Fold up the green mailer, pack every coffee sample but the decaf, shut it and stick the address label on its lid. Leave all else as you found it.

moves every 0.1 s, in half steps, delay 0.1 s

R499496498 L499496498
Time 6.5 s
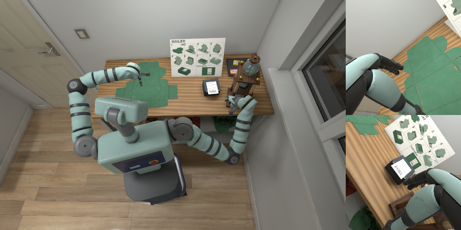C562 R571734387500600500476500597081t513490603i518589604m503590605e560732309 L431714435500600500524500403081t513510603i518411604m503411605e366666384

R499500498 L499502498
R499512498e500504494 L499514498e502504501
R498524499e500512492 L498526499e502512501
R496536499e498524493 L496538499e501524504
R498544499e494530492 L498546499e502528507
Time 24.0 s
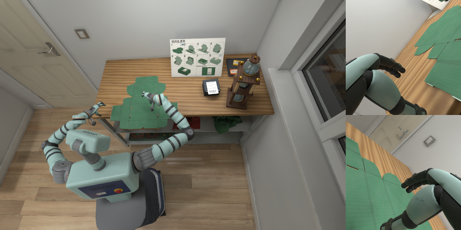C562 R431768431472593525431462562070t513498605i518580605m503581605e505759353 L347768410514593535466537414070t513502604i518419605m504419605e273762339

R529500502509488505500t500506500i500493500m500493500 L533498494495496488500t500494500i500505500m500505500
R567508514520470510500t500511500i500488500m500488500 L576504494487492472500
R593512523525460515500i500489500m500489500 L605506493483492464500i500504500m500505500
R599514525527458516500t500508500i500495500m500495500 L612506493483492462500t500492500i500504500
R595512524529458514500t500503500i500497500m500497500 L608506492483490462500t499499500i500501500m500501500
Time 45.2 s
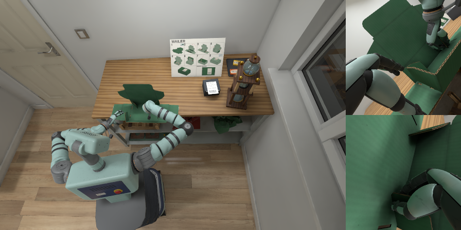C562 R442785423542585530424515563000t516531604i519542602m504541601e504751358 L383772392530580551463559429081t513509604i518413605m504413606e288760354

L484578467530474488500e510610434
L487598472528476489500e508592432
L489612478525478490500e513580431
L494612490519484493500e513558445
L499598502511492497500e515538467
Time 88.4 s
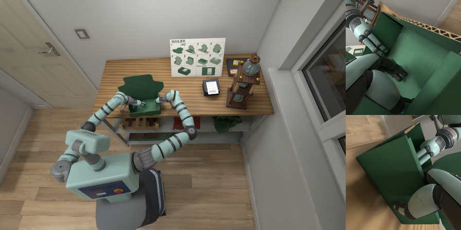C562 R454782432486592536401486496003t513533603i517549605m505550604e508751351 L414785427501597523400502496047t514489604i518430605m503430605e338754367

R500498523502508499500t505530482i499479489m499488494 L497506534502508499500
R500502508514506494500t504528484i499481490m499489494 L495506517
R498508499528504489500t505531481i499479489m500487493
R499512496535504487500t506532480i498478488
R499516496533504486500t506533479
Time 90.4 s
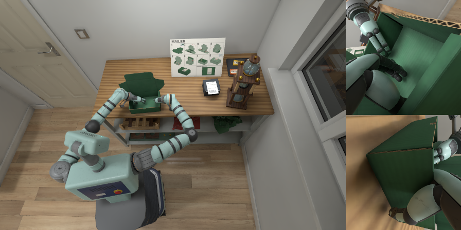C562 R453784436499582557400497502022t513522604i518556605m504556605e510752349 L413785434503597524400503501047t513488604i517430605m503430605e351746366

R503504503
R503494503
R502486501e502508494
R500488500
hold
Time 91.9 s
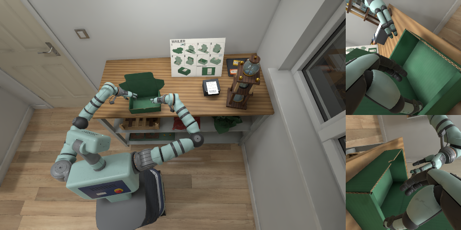C562 R453760418482580558402482494054t513506605i518572605m503573605e517742337 L402759427500597524400502493050t513492605i518429606m503430605e331740370

R489520404521498545500 L432458432485472510500m500490500
R478542399522498549500 L439456413478460513500
R468558396523496552500 L444456402475454514500m500498499
R464564395525496552500 L444460400478450513500
R466556412521496545500 L442468399481448509500
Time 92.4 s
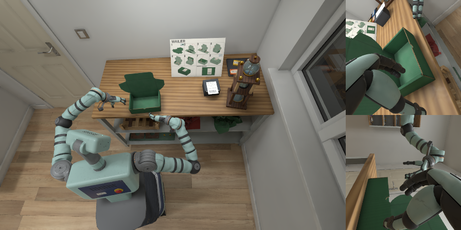C562 R447769392451551571419443484054t513506605i518572605m503573605e511779305 L385748405485599506409489461070t513502605i518420606m503419605e310731367

R480528453512498524500 L441476397486446506500
L439480396490444506500
L441482397492444506500
L442484395493442504500
L440482394495442505500
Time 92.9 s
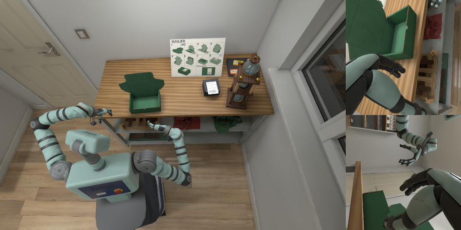C562 R444774383443537574429433479054t513506605i518572605m503573605e497793290 L369743377482598489441480422070t513502605i518420606m503420605e292710355

L448484409495452505500
L472490451495474503500
L491496487498492501500
hold
hold
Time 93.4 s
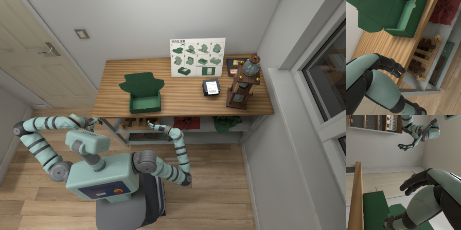C562 R444774383443537574429433479054t513506605i518572605m503573605e497793290 L361741362484597482465477409070t513502605i518420606m503420605e285696343

hold
L499496496
R498496493 L498494493
R498496493
R499496496
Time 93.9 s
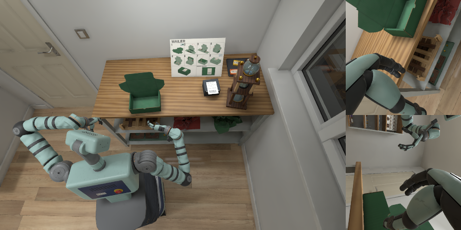C562 R443774383443537574429433479054t513506605i518572605m503573605e497793289 L361740361484597482465477409070t513502605i518420606m503420605e285696342

hold
hold
B500499498
B501493490
B502483477
L506496500 B502474464
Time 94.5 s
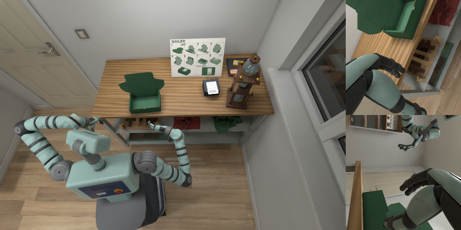C562 R447774382445537575428433480054t513506605i518572605m503573605e498793288 L363740362484597482463477410070t513502605i518420606m503420605e287696344

L513496499 B502465453
B502458443
B503453436
B503449430
B502446426
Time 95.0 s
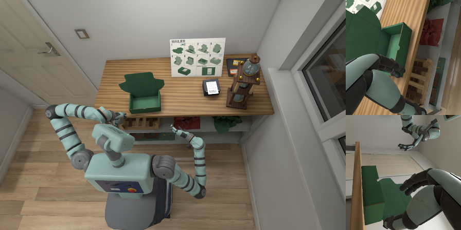C562 R490774372462537585426433496054t513506605i518572605m503573605e518793271 L404740370480597486445477419070t513502605i518420606m503420605e321696366

B502446426
B502448429
B502452434
B502457441
B502463449
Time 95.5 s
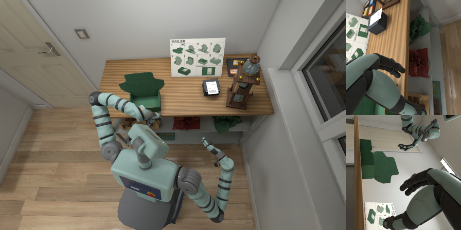C562 R541774345485537592428433516054t513506605i518572605m503573605e541793240 L458740366477597492426477437070t513502605i518420606m503420605e377696385

B502471461
B502481473
B501491486
B504497492
B514498486
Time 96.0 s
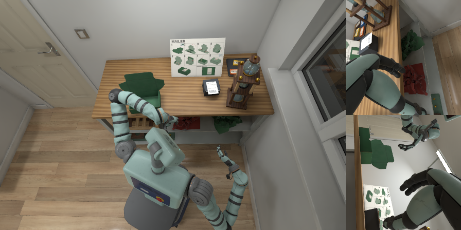C562 R559774331496537593430433524054t513506605i518572605m503573605e548793223 L479740361476597494419477446070t513502605i518420606m503420605e404696389

B526497472
B538494458
B549491446
B556490438
B559489434
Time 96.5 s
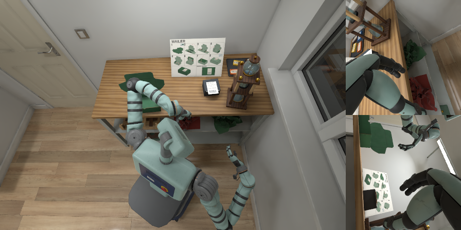C562 R577774330510537592434433534054t513506605i518572605m503573605e551793226 L503740372476597498412477458070t513502605i518420606m503420605e430696408

B559489434
B556489437
B551490443
B543492452
B532495464
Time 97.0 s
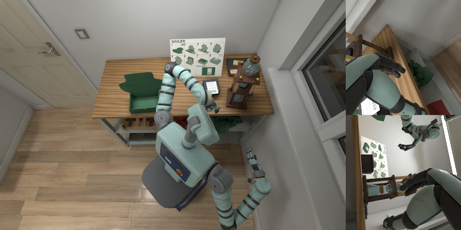C562 R608774324531537587444433549054t513506605i518572605m503573605e557793228 L545740382475597503405477480070t513502605i518420606m503420605e483696433

B519497479
hold
hold
hold
hold
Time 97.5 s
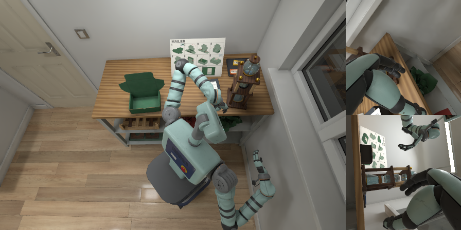C562 R613774320536537586446433551054t513506605i518572605m503573605e558793228 L553740382476597505404477485070t513502605i518420606m503420605e500695439

hold
hold
hold
hold
L504492540492482498500
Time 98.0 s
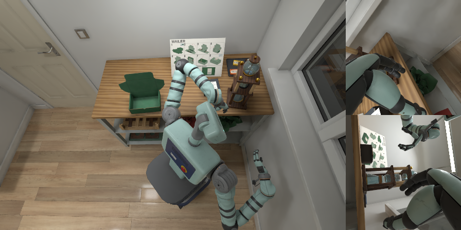C562 R614774321536537586447433551054t513506605i518572605m503573605e559793228 L554740382476597505404477485070t513502605i518420606m503420605e500696439

L512486584486464496500
L514486601485458494500
L514486601485456494500
L515484597485456494500
L515484597485458494500
